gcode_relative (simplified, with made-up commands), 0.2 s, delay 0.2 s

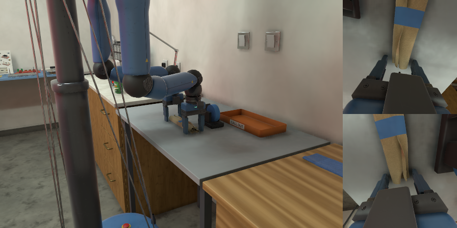R 355 -88 15, 0 0 -100, 100 -1 0, 66. L 360 115 14, 0 0 -100, -100 2 0, 66. Base. Camera -231 -1085 426, 42 86 -28, 90 -44 -2

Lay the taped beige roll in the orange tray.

T1 G91 G1 X0.3 Y0.0 Z-0.4 A0.0 B0.0 C0.0 S26.5
T2 G91 G1 X0.0 Y0.0 Z0.0 A0.0 B0.0 C0.0 S26.5
